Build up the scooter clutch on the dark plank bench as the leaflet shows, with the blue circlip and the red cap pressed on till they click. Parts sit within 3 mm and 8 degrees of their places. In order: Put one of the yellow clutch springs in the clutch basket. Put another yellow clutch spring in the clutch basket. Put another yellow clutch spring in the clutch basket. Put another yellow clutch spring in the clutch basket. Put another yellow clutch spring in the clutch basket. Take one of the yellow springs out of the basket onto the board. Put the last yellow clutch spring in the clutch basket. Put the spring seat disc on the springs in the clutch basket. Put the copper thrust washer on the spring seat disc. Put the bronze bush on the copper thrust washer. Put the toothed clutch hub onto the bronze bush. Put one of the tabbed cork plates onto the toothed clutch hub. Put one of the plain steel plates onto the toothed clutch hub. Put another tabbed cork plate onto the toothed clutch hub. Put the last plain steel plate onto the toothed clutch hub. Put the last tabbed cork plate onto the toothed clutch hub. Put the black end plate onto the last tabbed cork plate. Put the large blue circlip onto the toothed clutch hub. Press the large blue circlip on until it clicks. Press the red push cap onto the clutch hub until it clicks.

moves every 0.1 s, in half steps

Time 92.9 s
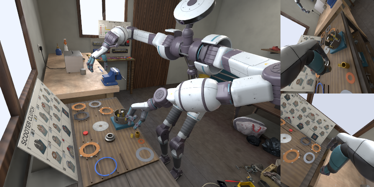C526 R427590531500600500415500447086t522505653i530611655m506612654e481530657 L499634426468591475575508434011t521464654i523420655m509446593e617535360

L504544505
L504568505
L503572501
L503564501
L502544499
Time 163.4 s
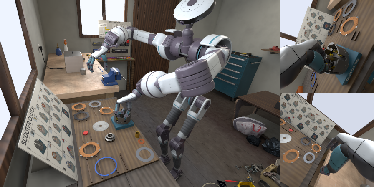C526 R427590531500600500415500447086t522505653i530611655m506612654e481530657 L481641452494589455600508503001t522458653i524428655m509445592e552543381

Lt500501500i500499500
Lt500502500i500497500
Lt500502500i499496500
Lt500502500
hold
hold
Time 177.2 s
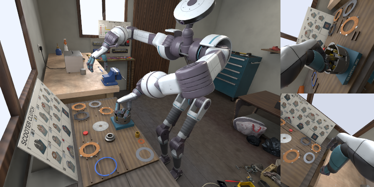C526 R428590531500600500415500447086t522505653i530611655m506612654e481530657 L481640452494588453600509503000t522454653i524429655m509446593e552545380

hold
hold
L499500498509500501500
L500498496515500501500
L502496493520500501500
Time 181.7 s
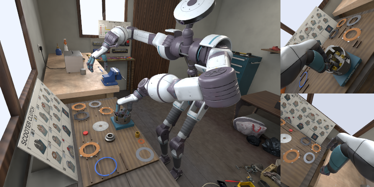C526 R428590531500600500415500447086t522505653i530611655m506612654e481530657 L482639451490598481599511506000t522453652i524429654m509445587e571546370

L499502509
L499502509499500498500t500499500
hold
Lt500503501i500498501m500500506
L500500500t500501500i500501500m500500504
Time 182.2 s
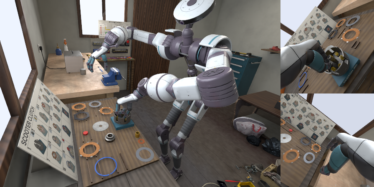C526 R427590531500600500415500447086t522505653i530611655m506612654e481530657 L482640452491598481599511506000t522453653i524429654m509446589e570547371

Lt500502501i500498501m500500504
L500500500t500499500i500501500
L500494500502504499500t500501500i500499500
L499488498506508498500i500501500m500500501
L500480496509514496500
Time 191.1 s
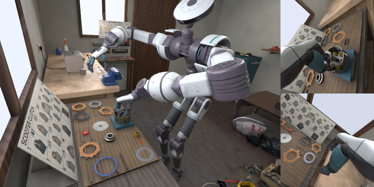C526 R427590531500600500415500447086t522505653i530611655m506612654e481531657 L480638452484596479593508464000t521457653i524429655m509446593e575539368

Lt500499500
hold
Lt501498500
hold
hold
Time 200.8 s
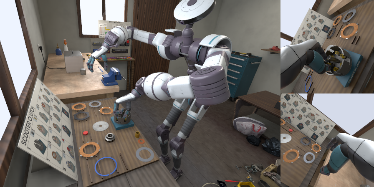C526 R428590531500600500415500447086t522505653i530611655m506612654e481530657 L479640451492594467600508498002t521459653i524426655m509446593e564547374

L499498498
hold
Li499498500
hold
Li499497500
Li499497501
hold
L500504500498496501500i499497501
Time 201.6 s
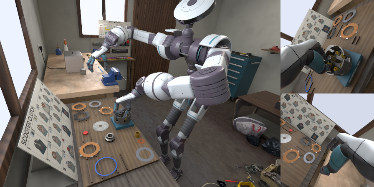C526 R428590531500600500415500447086t522505653i530611655m506612654e481530657 L480639451492594467600508498003t521459653i524426655m509446593e564547374

L500506500498494501500
L502506499498492501500
L502504499500492500500
L502504499498492501500i499497500
L502504499498492501500
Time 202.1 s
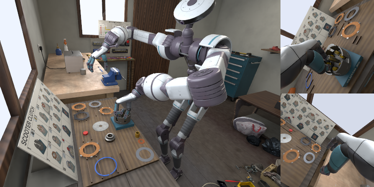C526 R428590531500600500415500447086t522505653i530611655m506612654e481530657 L480640451493594466600509504003t521459653i524425655m509446593e562549375

L502504499498492501500
L501504497500494500500
hold
hold
Li499498501
hold
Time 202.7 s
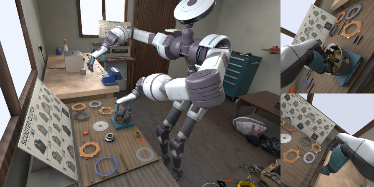C526 R428590531500600500415500447086t522505653i530611655m506612654e481530657 L481641451494594465599509507003t521459653i524425655m509446593e562550375

Lt500501500i499497501
L498500501497500499500
L499500503497502499500
L499500503497504499500
L499500503500504500500
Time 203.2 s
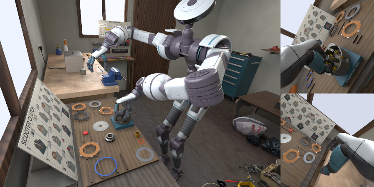C526 R427590531500600500415500447086t522505653i530611655m506612654e481530657 L481641451494593464599508506005t521460653i523424656m509446593e561550376

L498500501500504500500
Li500498499
hold
L500500500i500498499
L500498500
L500492500i499498501e496490501
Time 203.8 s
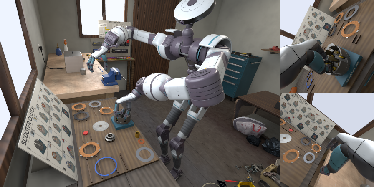C526 R428590531500600500415500447086t522505653i530611655m506612654e481530657 L481641452494593464600508504005t521460653i524424654m509446593e561550376

L500488500
L498484501
L500484500
L500484500i500502500
L500486500502504499500
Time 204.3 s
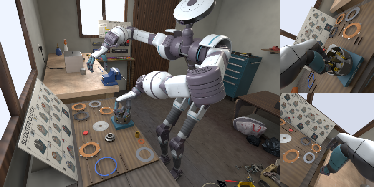C526 R427590531500600500415500447086t522505653i530611655m506612654e481530657 L480637452494593464600508504005t521460653i523422655m509446593e561547375

L500492500507516497500t501497499i501504499m500500498
L501496497513526495500t501500500i500502500m499500500e547476476
L500498496515532494500t500499500i500502500m500500501
L500498496516532496500t500499500i500502500m500500498
L499500498516532496500t499499500m501500500
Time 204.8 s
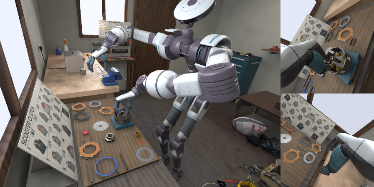C526 R428590531500600500415500447086t522505653i530611655m506612654e481530657 L480636452491596473599506486003t522459653i524425655m508446593e571542370

L499498498518532496500t500501500m500500501
L497498497517534494500t500499500i500503500m500500499e537464484
L499498496517534494500i500502500m500500501
L499496496518532496500t500500501i500501500
L499498496516528496500t500498500i500502499m500500499
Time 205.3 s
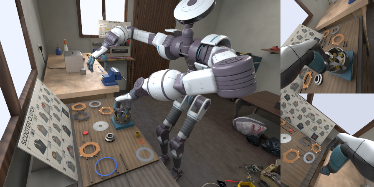C526 R427590531500600500415500447086t522505653i530611655m506612654e481530657 L480635452489599490590505457000t522458653i524429655m509446593e579534367

Lt500499500i500501500m499500500
Lt500498500
Lt500498500i500501500m500500499
Lt499500500i500499500m501500501
Lt500499500i500499500
L497502499m500500501
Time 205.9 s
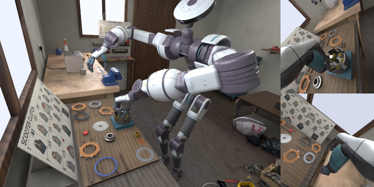C526 R427590531500600500415500447086t522505653i530611655m506612654e481530657 L480635452490599494587506451000t521456653i524429655m509446593e579531367

L497506499t500499500
L498508501
hold
L500504500
hold
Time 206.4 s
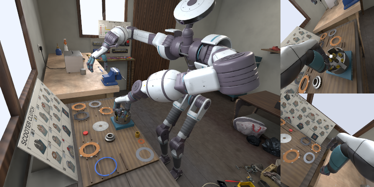C526 R427590531500600500415500447086t522505653i530611655m506612654e481530657 L479637452490599494587506451000t521455653i524429655m508446593e579532367

L500504500
L500502500e498496501
Le498496501
hold
hold
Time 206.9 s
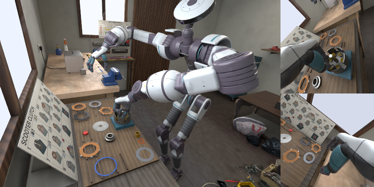C526 R427590531500600500415500447086t522505653i530611655m506612654e481530657 L479637452490599494587506451000t521455653i524429655m508446593e579532367

L500500500
L500502500
L499502498500502500500
L499502498
hold
hold
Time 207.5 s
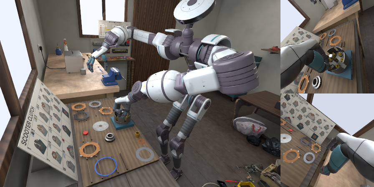C526 R427590531500600500415500447086t522505653i530611655m506612654e481530657 L479637452490599494587506451000t521455653i524429655m508446593e578532368

L498500501
L499502503500504500500
L499502503501506502500
L498500501501508502500
L500500500500510500500
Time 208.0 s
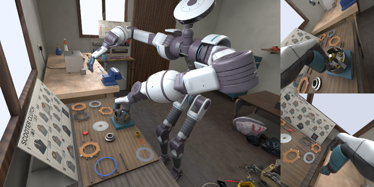C526 R427590531500600500415500447086t522505653i530611655m506612654e481530657 L479638452489599495585507448000t521455653i524429655m508446593e578531368

L500498500500510500500
hold
hold
hold
L500502500501512497500e486470507
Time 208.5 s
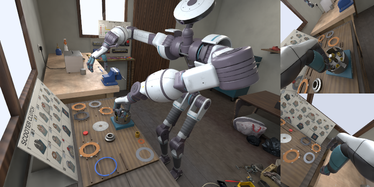C526 R427590531500600500415500447086t522505653i530611655m506612654e481530657 L479637452488599496582507444000t521455653i524429655m508446593e577529368

L501502502502524495500e470444518
L499500503504530494500e452416533
L498500501505528496500
L490498497502520499500e462448529
L495500498499514498500e519542482
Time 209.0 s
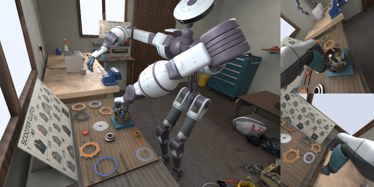C526 R427590531500600500415500447086t522505653i530611655m506612654e481530657 L478638453490600500568507427000t521455653i524429655m508446593e567512376

L506504498502512495500e544584462
L507498495503512497500
L501498497503512497500
L499502503503512497500
L497502503501508497500t499503501
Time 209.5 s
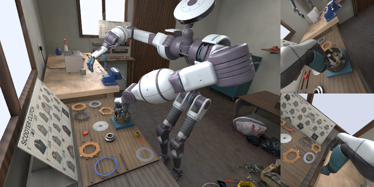C526 R427590531500600500415500447086t522505653i530611655m506612654e481530657 L479638453494600503560506420000t522454653i524429655m508446593e574527370

hold
hold
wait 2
Lt499501500
hold
L500498500
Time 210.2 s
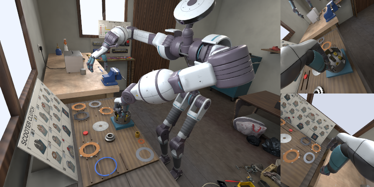C526 R427590531500600500415500447086t522505653i530611655m506612654e481530657 L479638453494600503560506420000t522454653i524429655m508446593e574528369

L500496500e509510495
L502492499501498502500t499502500e514508493
L502492499498494505500t500501500e511496496
L500486500495490508500e501474504
L501488504494486507500e504476500
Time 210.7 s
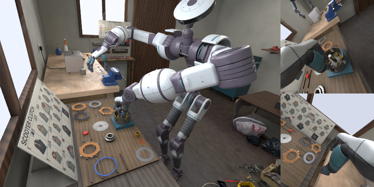C526 R427590531500600500415500447086t522505653i530611655m506612654e481530657 L479636453491600501563506422000t522455653i524429655m508446593e576527369

L504490505494480507500e511498496
L504492505494478507500t500501500i500499500e527534486
L501488504493474509500t500502500i500498500e538562481
L501488504491470510500t500501500i500499500e537578484
L502486506489466511500t500503500i499497500e526576490
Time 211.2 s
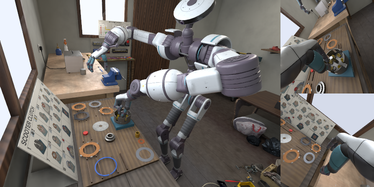C526 R427590531500600500415500447086t522505653i530611655m506612654e481530657 L479633453486599493575506435000t521456653i524428655m508446593e582535366

L503488507491464510500t500501500i500499500e513562495
L502488506490464508500t500503500i499496500e502550499
L500490504490466508500e489542506
L501494504493474505500t500502500
hold
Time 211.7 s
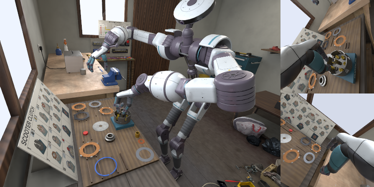C526 R427590531500600500415500447086t522505653i530611655m506612654e481530657 L479630454483597481591508460004t521459653i524424655m508446593e582547366

hold
L500500500
hold
L499502498496492501500
L497506497494482502500
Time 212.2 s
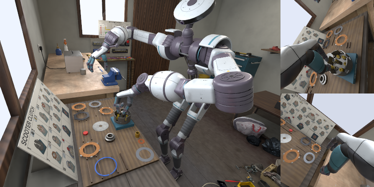C526 R428590531500600500415500447086t522505653i530611655m506612654e481530657 L480630453484596478594508466005t521460653i524423655m508446593e582548367

L497510497493474503500
L497512497493470503500
L497512497493476503500e471518513
L497516499
L499518498
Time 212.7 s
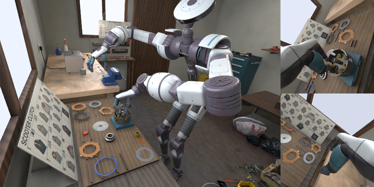C526 R427590531500600500415500447086t522505653i530611655m506612654e481530657 L479633452487595471598508482005t521460653i524423655m508446593e576554369

L502522499
L500520500
L500520500
L500520500
L500516500
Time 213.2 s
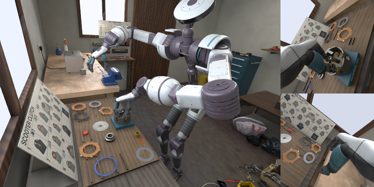C526 R427590531500600500415500447086t522505653i530611655m506612654e481530657 L479638452487595471598508482005t521460653i524423655m508446593e576557370

L500514500
L500510500
L500506500500498500500
L502502499498494501500
L502502499498490501500e487502505
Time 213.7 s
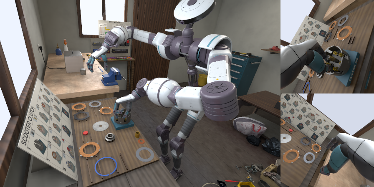C526 R427590531500600500415500447086t522505653i530611655m506612654e481530657 L479640452487595470598508485005t521460653i524423655m508446593e575559370

L502502499498490501500
L500502500496490500500
L502502499496490500500
L502502499496488500500
L502502499494488502500
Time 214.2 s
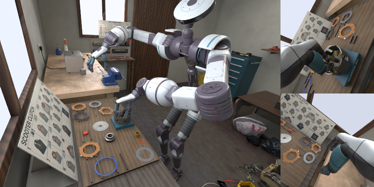C526 R427590531500600500415500447086t522505653i530611655m506612654e481530657 L480641452490594467599508494005t521460653i524423655m508446593e572561372

L501500502496492501500
hold
L500500500
hold
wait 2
L500500500498496501500
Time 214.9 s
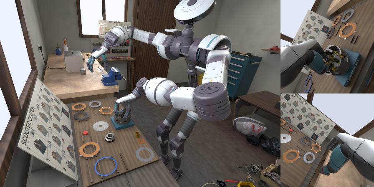C526 R427590531500600500415500447086t522505653i530611655m506612654e481530657 L480641452491593465600509496005t521460653i524423655m508446593e570562373

L502500499497494499500
L502500499499494498500
L500498500500496500500
hold
L500500500500498500500
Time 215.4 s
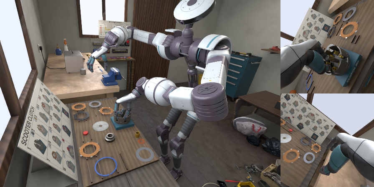C526 R427590531500600500415500447086t522505653i530611655m506612654e481530657 L480641452492593464600508500005t521460653i524423655m508446593e569563374

hold
hold
hold
hold
L500496500500504500500
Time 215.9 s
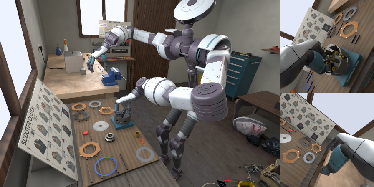C526 R427590531500600500415500447086t522505653i530611655m506612654e481530657 L480641452493593464600508501005t521460653i524423655m508446593e569563374

L500492500500506500500
L500488500
L501484502
L500480500e497484499
L500482500501498502500e497484499
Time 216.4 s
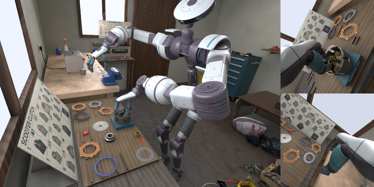C526 R427590531500600500415500447086t522505653i530611655m506612654e481530657 L480637452492593464600508498005t521460653i524423655m508446593e569560373

L503488501505488502500
L507494502511478502500
L507496502515472501500
L506496500514472503500
L506498500514472503500
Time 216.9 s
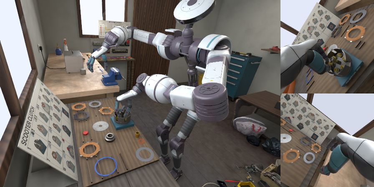C526 R427590531500600500415500447086t522505653i530611655m506612654e481530657 L481635452495596471599509514005t521460653i524423655m508446593e570563374

L509500501514472503500e500518504
L509500501513470501500
L507500502514470503500
L509502501514472503500
L508504499511474502500
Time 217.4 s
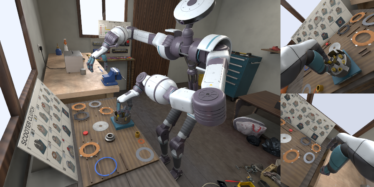C526 R427590531500600500415500447086t522505653i530611655m506612654e481530657 L484635453498599483591508540005t521460653i524423655m508446593e571569375

L506500498507482502500
hold
L501500502
hold
hold
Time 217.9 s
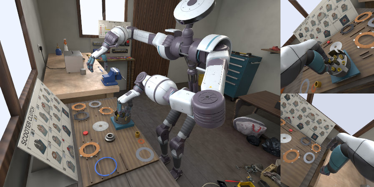C526 R427590531500600500415500447086t522505653i530611655m506612654e481530657 L485636453499599488587507549005t521460653i524423655m508446593e571571375

hold
L497502499
hold
L497504499
L500504500e499494498
L500504500
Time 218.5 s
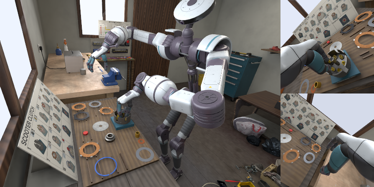C526 R427590531500600500415500447086t522505653i530611655m506612654e481530657 L484636453499599488587507549005t521460653i524423655m508446593e570571375

L500502500
L500504500
L500504500
hold
L500502500
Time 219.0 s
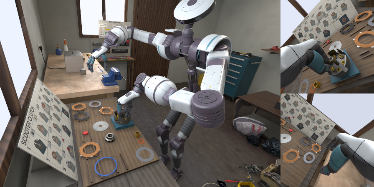C526 R427590531500600500415500447086t522505653i530611655m506612654e481530657 L484637453499599488587507549005t521460653i524423655m508446593e570571375

L500502500
hold
L500502500
L500502500
L500504500
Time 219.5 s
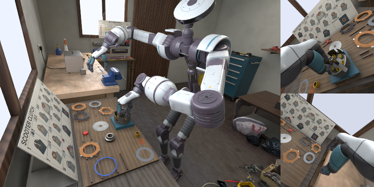C526 R427590531500600500415500447086t522505653i530611655m506612654e481530657 L484638453499599488587507549005t521460653i524424655m508446593e570571375

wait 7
Li500499501
hold
L500498500502502499500
L500496500502506499500t500499500i500501500
L499494496500514500500t500498500i500503499
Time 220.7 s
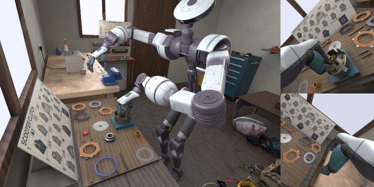C526 R427590531500600500415500447086t522505653i530611655m506612654e481530657 L484637453499599488588507547004t521460653i524424655m508446593e571571375

L495496493499522498500t500497500i500505499m500500497
L494496489499528498500t500499500i500501500m500499500
L492498490500528500500t500497500i500502500m500500501
L495500493500524500500m500500501
L498502494500516500500t500499500i500501500m500500501
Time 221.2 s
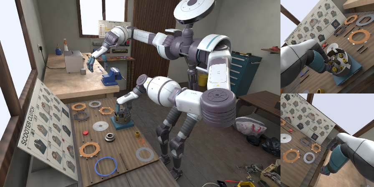C526 R428590531500600500415500447086t522505653i530611655m506612654e481530657 L483637451497599487596506527000t521456653i524428655m508446593e577567371

L499502498500508500500
Lt500497499i500502499m500500498
Lt500499500i500501500m500501500
Lt500498499i500502499m500500498
Lt500499500i500501500m500500497
hold
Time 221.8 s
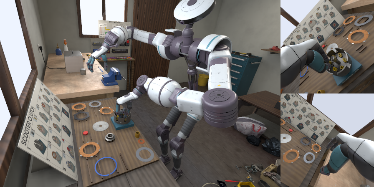C526 R427590531500600500415500447086t522505653i530611655m506612654e481530657 L483637451497599487597506525000t522454653i524430654m508445590e578567371

L500502500m500500497
Lt500499500i500501500m500500498
L500502500t500501501i500499501m500500504
L500502500i500498501
L500504500
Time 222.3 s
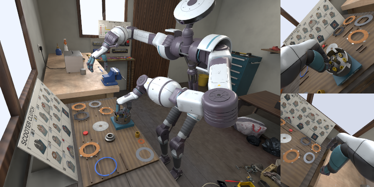C526 R428590531500600500415500447086t522505653i530611655m506612654e481530657 L483637451497599487597507525000t521454653i525430655m508446592e578567371

L500500500i500498501
Li499497501
hold
Li499498500
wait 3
Li500500499
hold
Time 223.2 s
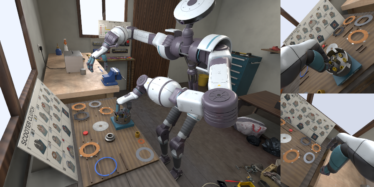C526 R427590531500600500415500447086t522505653i530611655m506612654e481530657 L483637451497599487597506525000t521455654i524428655m508446593e578567371

L502502499
Li500501500
Li500502500
L502500499
L502502499i500501500
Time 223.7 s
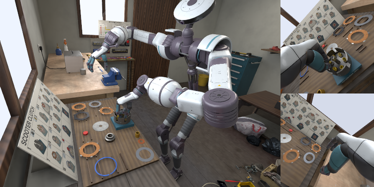C526 R427590531500600500415500447086t522505653i530611655m506612654e481530657 L483637451497599487597506525000t521455654i524430655m508446593e578567371

L502502499
hold
L503500501i500499500
L503500501
hold
